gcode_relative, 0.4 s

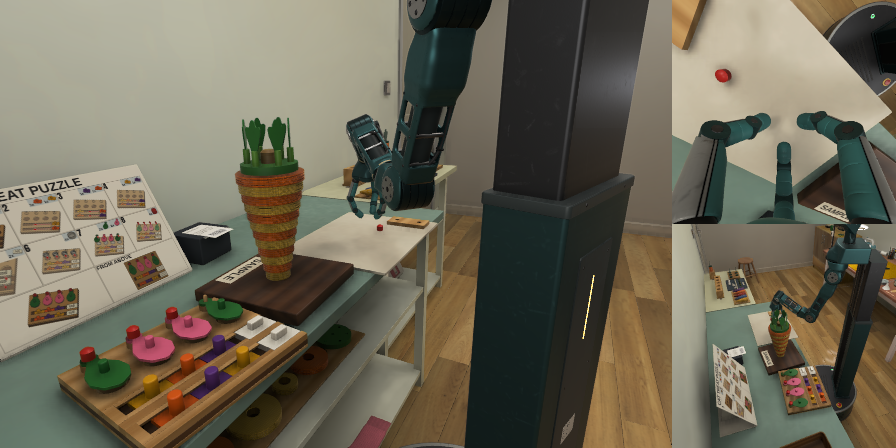R 450 -201 858, -1 1 -100, -47 88 1, 37, tips 0 -27 152, 23 13 152, -23 13 152. Base. Camera -342 603 1185, 72 -62 -30, -66 -75 -3

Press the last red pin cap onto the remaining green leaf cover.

G91 G1 X41.4 Y-73.9 Z-15.5 A0.1 B0.0 C-4.8 S37.3
